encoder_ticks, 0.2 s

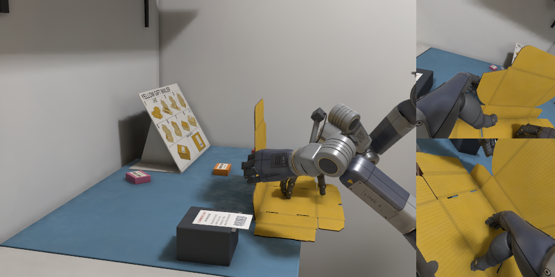R joints 27 44 -72 114 24 -94 36, 428 -31 839, -2 -5 -100, 92 40 -4, 89, tips 15 -6 124, 21 99 126, 4 99 125, -12 100 122, -28 100 105. L joints 52 27 -44 109 59 -66 36, 525 135 950, 19 -84 -51, -98 -17 -9, 59, tips 15 -9 124, 22 -83 126, 4 -84 125, -12 -84 122, -27 -87 109. Torso joints 493. Base. Camera 431 1205 1253, 22 -95 -21, -97 -23 1
2358,2543,1234,3346,2320,977,2456,89,15,-6,124,21,99,126,4,99,125,-12,100,122,-28,100,105,2642,2357,1547,3284,2719,1297,2460,59,15,-9,124,22,-83,126,4,-84,125,-12,-84,122,-27,-87,109,493,0,0,2048

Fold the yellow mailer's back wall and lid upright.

2353,2542,1235,3321,2339,976,2448,94,15,-5,124,20,99,126,5,109,125,-12,100,122,-28,99,105,2646,2316,1539,3276,2709,1310,2434,58,16,-9,124,21,-82,125,4,-85,125,-12,-85,122,-27,-86,109,492,0,0,2048
